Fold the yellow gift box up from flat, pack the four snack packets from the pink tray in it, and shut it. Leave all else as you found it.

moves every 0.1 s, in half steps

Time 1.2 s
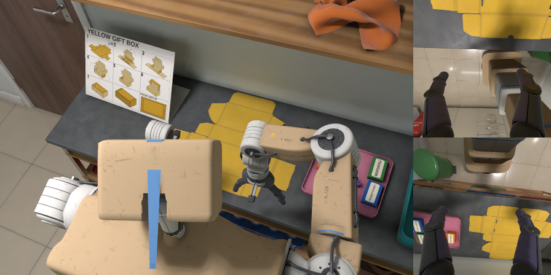C556 R506799398500600500406500534126t500426646i500574647e547705375 L438811428500600500594500466126t500575646i500426647e406772371

R500498498 L500496498
B500504499
B499515496
L498498498 B498528493
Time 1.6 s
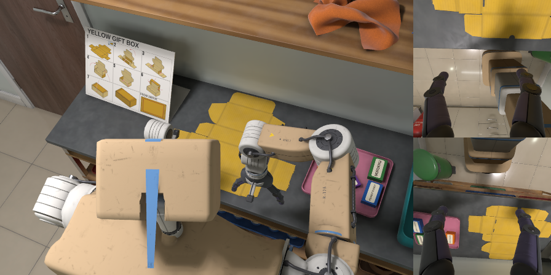C556 R505799398500600500406500534126t500426646i500574647e545705375 L437810428500600500594500466126t500575646i500426647e404772372

R492496498 B497541489
B497550487
B497555486
B497556486
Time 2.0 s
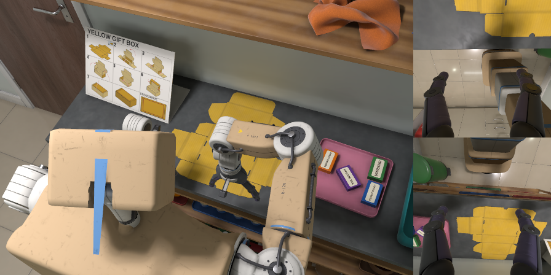C556 R485799403500600500408500538126t500426646i500574647e527705378 L418811436500600500593500462126t500575646i500426647e387772380

B497551487
B497545488
B497533491
B498518496
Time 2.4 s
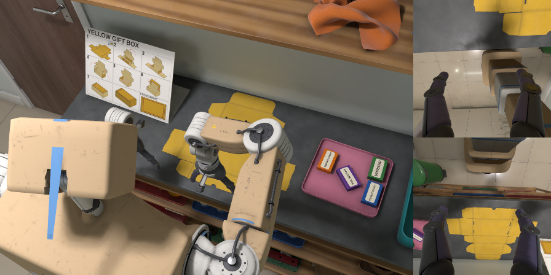C556 R471799407500600500409500541126t500426646i500574647e512705381 L405811442500600500591500459126t500575646i500426647e371772387

hold
hold
hold
hold
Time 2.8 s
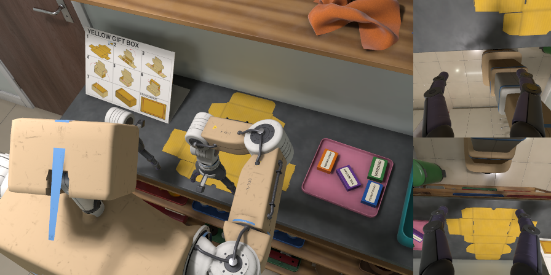C556 R472799407500600500409500541126t500426646i500574647e511705381 L406810442500600500591500459126t500575646i500426647e370772388

hold
hold
hold
R508496502500496502500t500501500i500499500 L504496500502506502500t500499500i500501500
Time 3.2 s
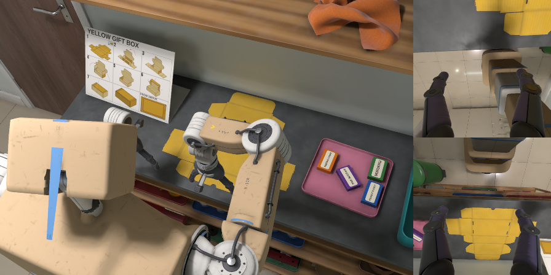C556 R471799407500600500409500540126t500426646i500574647e510705381 L405810442500600500591500459126t500575646i500426647e370772388

R536486530504474510500t500512500i500488500 L512490520512536508500t500488500i500512500
R568476558508450518500 L522484544524568516500
R588472574514434518500t500511499i500489499 L532480556530584520500t500489500i500511500
R588472574520428516500t500507499i500490499 L532480558528586522500t500493500i500511500
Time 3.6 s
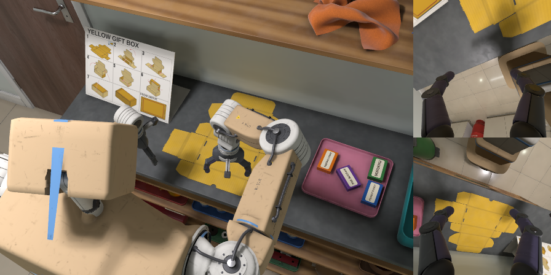C556 R485795420488599504401488504105t500439646i500561647e520701378 L410808452492598519560519423106t500562646i500439647e369771394

R584470574526424510500t500506500i500489500 L532480558526586524500t500494500i500511500
R582470570530422504500t500506500i500488500 L532478560524586524500t500495500i500511500
R578470568532422496500t500506500i500488500e508478494 L534476564520588526500t500494500i500511500
R578468568536420492500t500507500i500488500e502488496 L536472570516590528500t500493500i500511500
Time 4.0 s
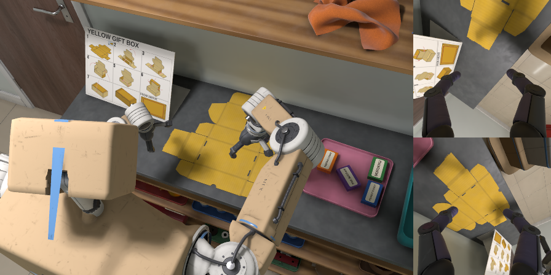C556 R502789435481597516415492448084t500446646i500547647e525696375 L418804466492592539498539408086t500554646i500452647e369766403

R574470566536422486500t500507500i500488500e506500500 L538470574514590528500t500493500i500511500
R570472560538424482500t500508500i500488500e506510498 L542466574510588526500t500492500i500511500
R566474556538424478500t500508500i500488500e500514500 L546460578506590524500t500492500i500512500
R564474554538426474500t500508500i500488500e498518502 L552452582502590518500t500492500i500512500
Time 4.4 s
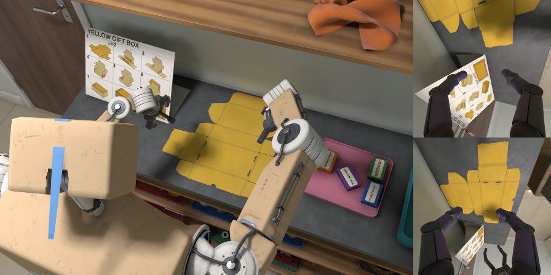C556 R517784449480593530456519412061t500456646i500533647e527697374 L427797483503589546437538432063t500545646i500465647e374759413

R562474552536430470500t500508500i500488500e492524508 L556440584494584504500t500492500i500505500
R558476548534434468500t500511500i500495500e486526508 L558432582486572488500t500491500i500506500
R550476542532438466500t500512500i500495500e486524508 L558426568480548470500t500488500
R548476540532440464500t500512500e486524506 L556418556476528456500t500497499i500505499
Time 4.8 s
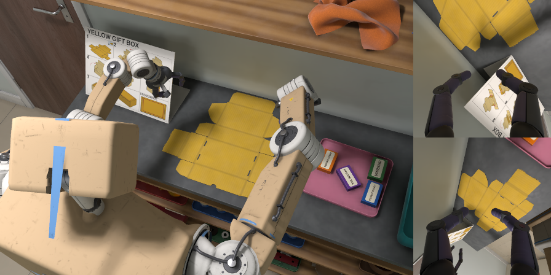C556 R529779460484589543507544411040t500468646i500525647e525700375 L440783500531590530417541462045t500533647i500472647e385739427

R536482528524456472500t500502500i500495499 L544432534480512460500t500487497i500521494
R516490510512478486500t500512497i500479493 L522464510490504478500t500496499i500506499
Rt500504499i500495499 Lt500485497i500517495
R496496492t500514496i500484494 Lt500501501i500490502
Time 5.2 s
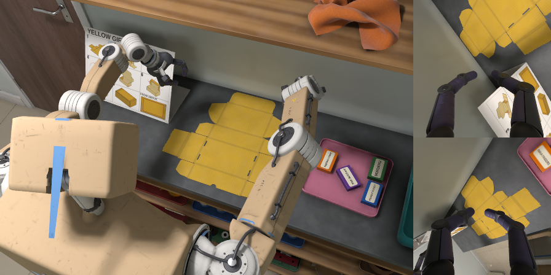C556 R533778464485587547525549417019t500478644i500513644e524702375 L446777503545587522422550462020t500523644i500486644e387725433

Rt500499502i500511504 Li500490502
Rt500498502i500510503 Lt500506502
hold
Ri500506501
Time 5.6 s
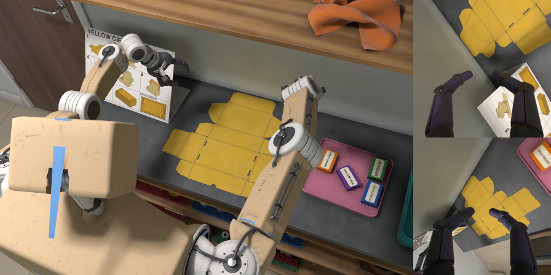C556 R533778464485587547525550417028t500477646i500521646e525702375 L445777503545587522422550462037t500528646i500474646e386725433

R498502492 L498500492e504502500
R498512492e492524504 L498510492e502510502
R498522494e492534504 L498522492e502518502
R498532494e492544504 L496530494e502526504
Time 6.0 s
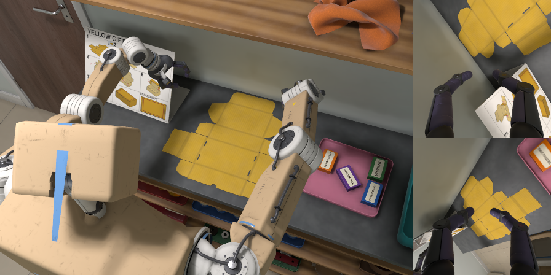C556 R533782464485587547525550417029t500477646i500523647e525705375 L445781503545587522422550461037t500528646i500474646e387728433

R496540494e492552504 L498540494e502532502
R496550492e492560506 L498550494e502538502
R498552492e492562506 L498550494e502540502
R498548494e492558506 L496546492e500540502
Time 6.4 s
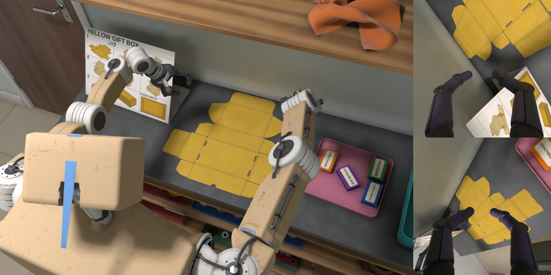C556 R533791463485587547524550417029t500477646i500523647e525715375 L446791503545587522422550461037t500528646i500474646e387737433

R498542494e492554504 L496540492e500538502
R498536492e494548504 L496536494e502534502
R498536492e496548504 L498534494e502532502
R498538494e494548504 L498538492e502534504
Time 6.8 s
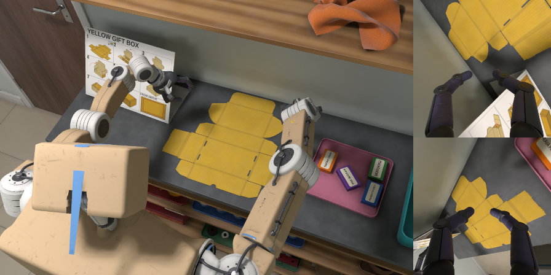C556 R533800463486587547524550417029t500477646i500523647e525723375 L445800503545587522422550461037t500528646i500474646e386746433

R498538494e494550504 L498538494e502536504
R498538494e496550504 L496538494e502538502
R498538494e496548504 L498536494e502538502
R498538494e496550504 L498540492e502540502
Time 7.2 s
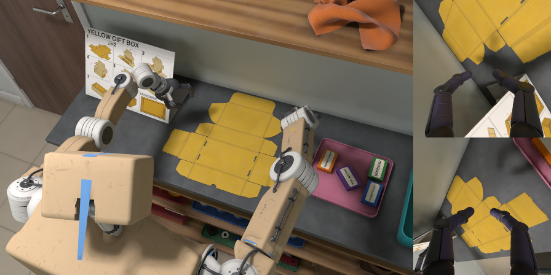C556 R533810463485587547525550417029t500477646i500523647e526732375 L445810503545587522422550461037t500528646i500474646e386756433

R498540494e496552504 L498538494e502540504
R498544492e496554504 L496542494e502542504
R498542494e496552504 L498540494e502540504
R498540494e496550506 L498542494e502540504
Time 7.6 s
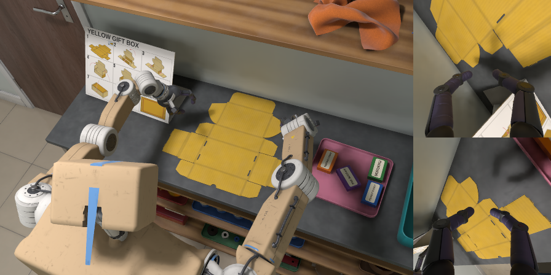C556 R533820463486587547524550417029t500477646i500523647e527741375 L446819503545587522422550461037t500528646i500474646e386766434

R498540494e496550506 L498540494e502540504
R498538494e498548504 L496536494e502538504
R498536494e498546504 L498534494e502538504
R498536494e498546504 L498536494e502538504
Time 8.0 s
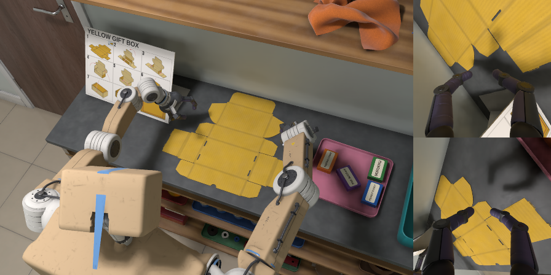C556 R533829463485587547524550417029t500477646i500523647e528750375 L445828503545587522422550461037t500528646i500474646e386775434

R498532494e498544504 L498532494e502538504
R498522496e500536504 L498524494e502534506
R498512496e498526504 L498512494e502520504
Re492516504
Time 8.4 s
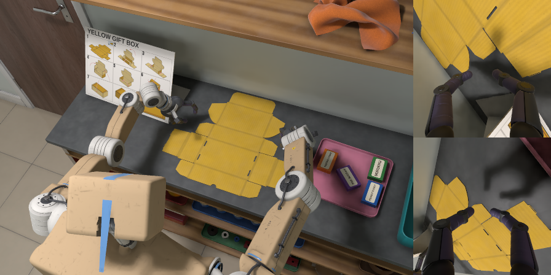C556 R533833463486587548524550417029t500477646i500523647e529756375 L445833503545587522422550461037t500528646i500474646e386784435

hold
hold
hold
hold
